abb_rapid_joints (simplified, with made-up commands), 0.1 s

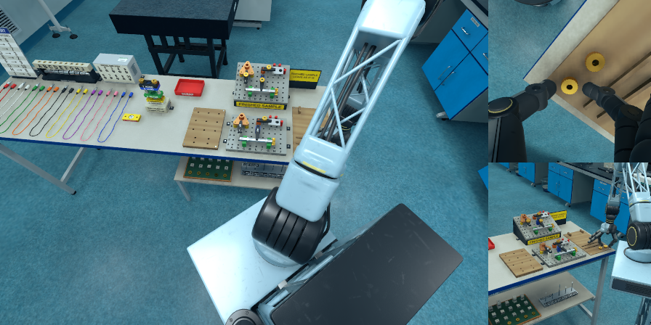R joints 62 41 -6 121 11 19 -78, 265 -504 31, -1 0 -100, 100 0 -1, 37, tips 0 -31 175, 30 121 160, 0 29 178, -30 125 157. Torso joints 626. Camera -2 164 877, 44 -29 -85, -55 -83 0
MoveAbsJ [62.3,40.7,-6.3,121.1,11.4,18.7,-78.0], v10, fine, tool0;
g_MoveTo 37.0;
Set_thumb [0.0,-31.3,175.4];
Set_index [30.3,121.2,160.1];
Set_middle [0.0,29.0,177.8];
Set_ring [-30.3,124.5,156.9];
Set_torso [626.1];

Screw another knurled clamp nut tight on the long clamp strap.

MoveAbsJ [62.6,41.5,-6.0,121.1,11.4,17.8,-78.1], v60, fine, tool0;
g_MoveTo 30.2;
Set_thumb [0.0,-28.0,175.4];
Set_index [30.3,124.8,156.6];
Set_middle [0.0,25.0,177.8];
Set_ring [-30.3,124.1,157.3];
